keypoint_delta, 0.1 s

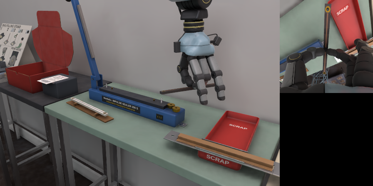R 172 244 709, 7 100 -2, 37 -4 -93, 6, tips 0 -18 158, 30 95 176, 0 12 160, -30 96 176. Base. Camera 382, 0 35 94, 100 0 0

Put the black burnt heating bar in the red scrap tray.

R543504472501500494504500510t500507496i500500500m500491495r500500500 B500500500
